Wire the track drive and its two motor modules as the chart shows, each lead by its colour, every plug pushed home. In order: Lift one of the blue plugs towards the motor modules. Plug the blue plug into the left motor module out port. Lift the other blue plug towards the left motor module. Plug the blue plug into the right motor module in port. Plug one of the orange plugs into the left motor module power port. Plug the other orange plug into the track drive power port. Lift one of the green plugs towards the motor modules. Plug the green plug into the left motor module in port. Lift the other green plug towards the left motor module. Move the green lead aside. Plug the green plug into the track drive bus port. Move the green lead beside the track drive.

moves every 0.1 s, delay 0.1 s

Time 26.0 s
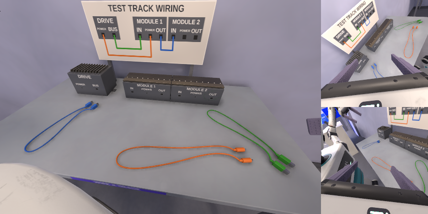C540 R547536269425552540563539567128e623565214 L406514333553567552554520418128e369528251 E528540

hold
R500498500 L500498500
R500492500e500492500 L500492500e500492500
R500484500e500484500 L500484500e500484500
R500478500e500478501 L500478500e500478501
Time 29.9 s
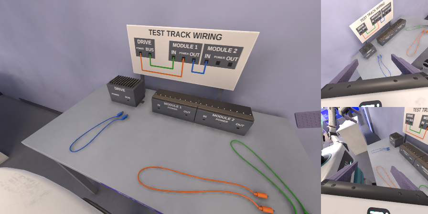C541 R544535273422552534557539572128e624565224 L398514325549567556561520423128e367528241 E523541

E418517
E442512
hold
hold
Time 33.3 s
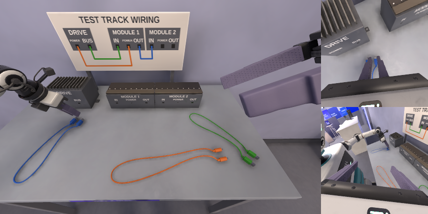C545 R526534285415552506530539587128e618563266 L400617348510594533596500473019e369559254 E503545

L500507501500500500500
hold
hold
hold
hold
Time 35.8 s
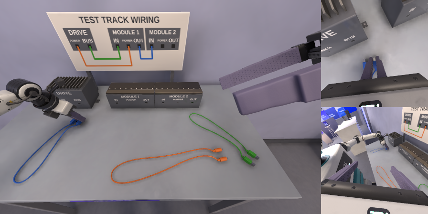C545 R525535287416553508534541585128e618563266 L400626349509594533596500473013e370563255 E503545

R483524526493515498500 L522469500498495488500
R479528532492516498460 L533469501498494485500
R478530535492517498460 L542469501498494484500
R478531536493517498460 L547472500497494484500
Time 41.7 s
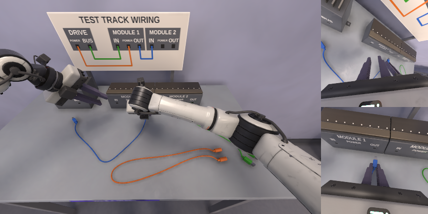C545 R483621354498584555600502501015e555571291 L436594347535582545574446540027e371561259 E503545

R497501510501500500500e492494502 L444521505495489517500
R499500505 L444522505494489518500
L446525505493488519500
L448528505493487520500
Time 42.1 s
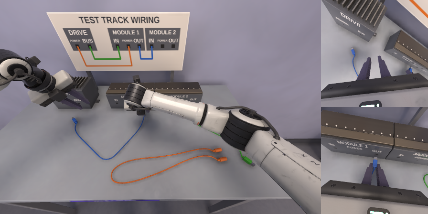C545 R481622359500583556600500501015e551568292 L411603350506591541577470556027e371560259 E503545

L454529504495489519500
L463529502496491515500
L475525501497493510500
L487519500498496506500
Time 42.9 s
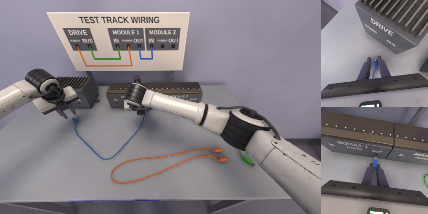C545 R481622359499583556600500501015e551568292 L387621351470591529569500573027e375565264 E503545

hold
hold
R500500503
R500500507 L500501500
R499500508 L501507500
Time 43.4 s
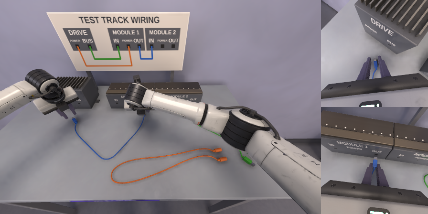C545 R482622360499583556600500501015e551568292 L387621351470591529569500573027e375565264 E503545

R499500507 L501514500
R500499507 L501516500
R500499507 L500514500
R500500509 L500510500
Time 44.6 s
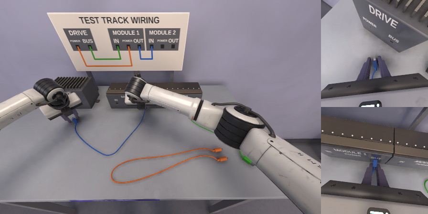C545 R481622366500584555600500500015e547566292 L387629351470591529569500573027e376568264 E503545

R500500499
hold
hold
R500500499500500500511 L500500500500499500473
hold
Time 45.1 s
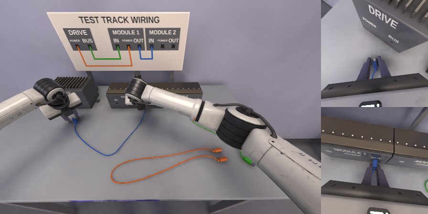C545 R481622366500583556600500501015e548567292 L387629351470591529569500573027e376568264 E503545

hold
hold
hold
hold
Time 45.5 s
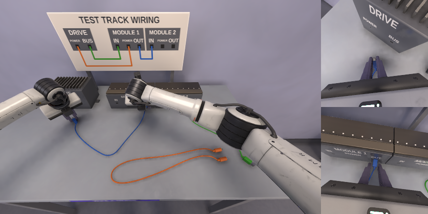C545 R481622365500583556600500501026e548567292 L387629351469591529568500573013e376568264 E503545

hold
hold
R500487496 L500490500
R500475492500500501500 L502479500501501499500
R502473490500500505500 L514474502502505495500e494488497
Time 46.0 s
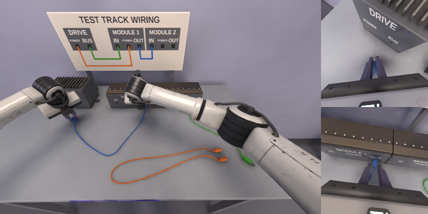C545 R481618364499583556600500501026e548566292 L388626351470591529568499573013e376567264 E503545

R503478490499500509500 L530476506504510489500
R505478489498500513500 L543480508505512486500
R507477487498500515500 L552483509505512485500
R507479485498500516500 L556486509505511485500
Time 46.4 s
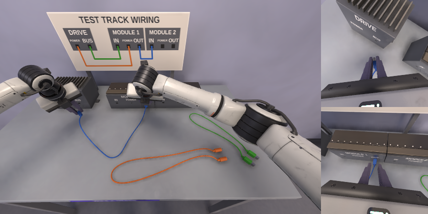C545 R483607359486582555599516501026e558565293 L402616354489592538577483562013e374564263 E503545

R507482486497500516500 L557489509505511486500
R507485488497500515500 L557491508504511487500
R506488489498500515500 L557492508504511487500
R505491490498500516500 L557492508505511486500
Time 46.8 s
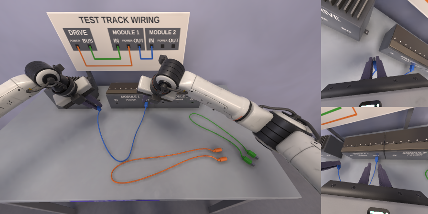C545 R486599353467578552592539500026e573569291 L427611357515589543580463547013e377566266 E503545

R504493492498500516500 L557492507505511486500
R503496495498500514500 L557492506505511486500
R501498497499500511500 L557492506505512485500
R499500499499500508500 L557492506506512485500
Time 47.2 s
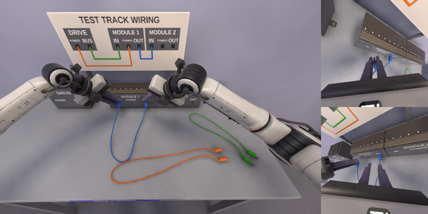C545 R488596350450570551581559498026e583576285 L453608360541580545577444530013e382572270 E503545

R497502500499500505500 L556491505506512485500
L550492504505510487500
R499502501 L540493505504508489500
R497504503 L528496504503506493500
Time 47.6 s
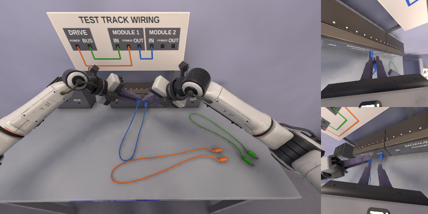C545 R487597350446567550577564498026e585579283 L476604362563566541567427513013e390578275 E503545

R494508505 L517499502502503496500
R493508506 L508500501
R495506504
R498503502
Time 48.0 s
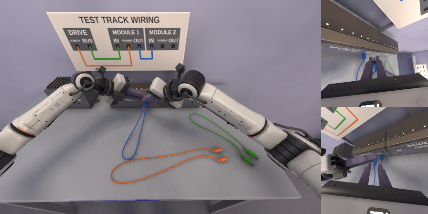C545 R485600352446568550577564498026e583580283 L483604363568561540564423508013e394581277 E503545

hold
hold
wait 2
R497504504
R494508507501499501500
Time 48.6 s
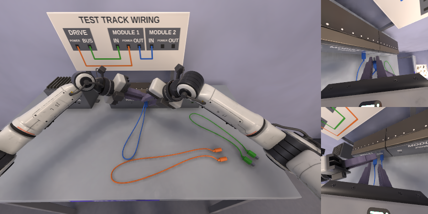C545 R484600353446568550577564498026e582580283 L483604363568561540564423508013e394581277 E503545

R492510507
R494509506500500500500
R496505504
hold
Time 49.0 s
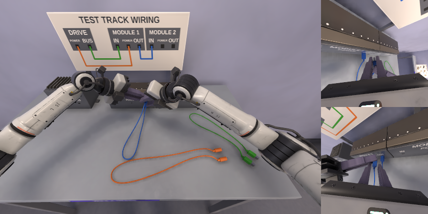C545 R481604356445567550577564499026e579581284 L483604363568561540564423509013e394581277 E503545

hold
R501500499500500500474
hold
R500500500
hold
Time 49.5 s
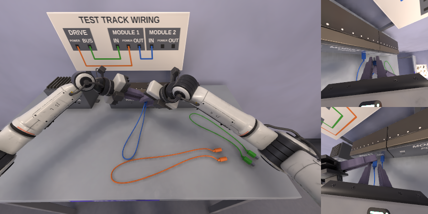C545 R481604356445567550577564499026e579581284 L483604363568561540564423508013e394581277 E503545

hold
hold
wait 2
L500500500500500500510
hold
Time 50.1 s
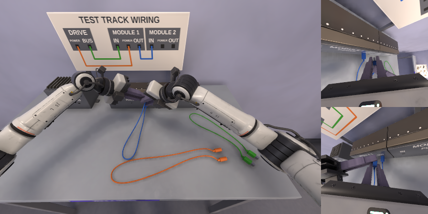C545 R481604356445567550577564499015e579581284 L483604363568561540564423508013e394581277 E503545

hold
hold
L498498499
L494495497
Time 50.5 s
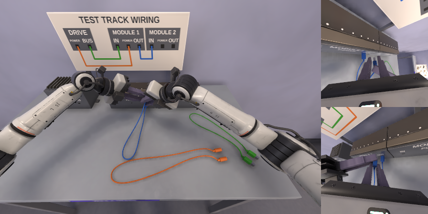C545 R481604356445567550577564499015e579581284 L483603363568561540564423508023e394581277 E503545

R502501500500500498500 L490491494
R505503500501500494500 L487488492
R510506498502500489500 L488490493
R517510495502500484500 L494495496
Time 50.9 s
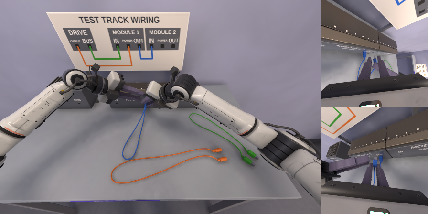C545 R483605356450570551581559499015e579580284 L478599361568561540564423509023e391579275 E503545

R523514493502501480500
R528516493503501478500
R529518495503500478500
R528519499503500478500
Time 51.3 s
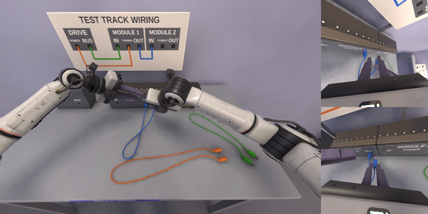C545 R494612353473579554595532501015e579576287 L477599360568561540564423509023e389579274 E503545

R524519505502501479500
R519517512502501482500
R513514515501500488500
R507509513501500494500
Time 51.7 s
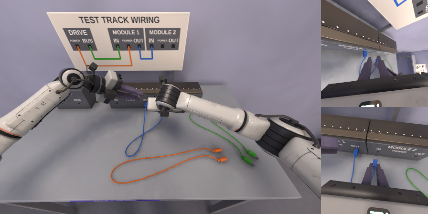C545 R503620356497582557600504501015e575573289 L477599360568561540564423509023e390579274 E503545

R503504508
R501501503500500499500
R500500501
hold
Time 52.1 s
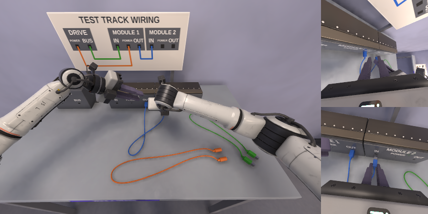C545 R505621359500582557600500501015e573572290 L477599360568561540564423508023e389579274 E503545

hold
hold
R500500503
R499500507
R499499508
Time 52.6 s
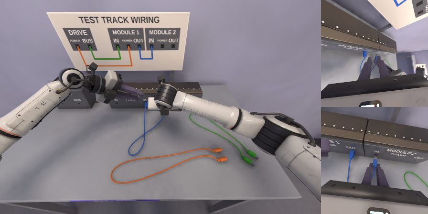C545 R504621360500582557600500501015e573572290 L477599360568561540564423508023e389579274 E503545

R500499507
R500500507
R499500508
R500500510
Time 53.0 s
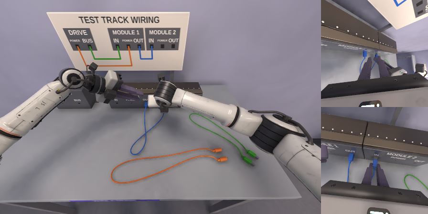C545 R504621363500582557600500500015e571571291 L477599360568561540564423508023e389579274 E503545

R500500512
R500500513
R500500514
hold
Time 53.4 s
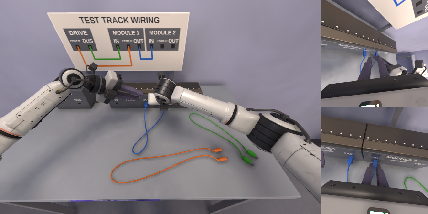C545 R504621366500583556600499500015e569571291 L477598360568561540564423508023e389579275 E503545

R500500509
R500500504
R500500500
R500500499
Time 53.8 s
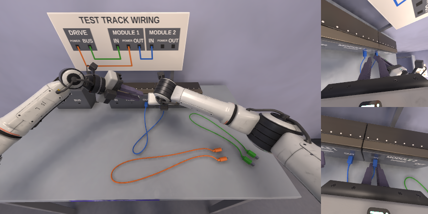C545 R504621366500583556600500500015e569571291 L477599360568561540564423508023e389579274 E503545

hold
R499500499
hold
R499500499500500500511
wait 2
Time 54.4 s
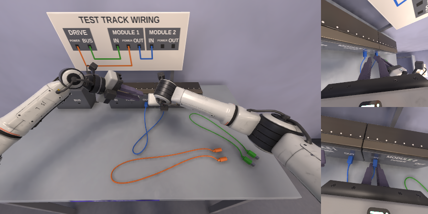C545 R504621366500582557600500500015e570571291 L477599360568561540564423509023e389579274 E503545

hold
hold
R501500500
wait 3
R500487496 L506501492502504502504
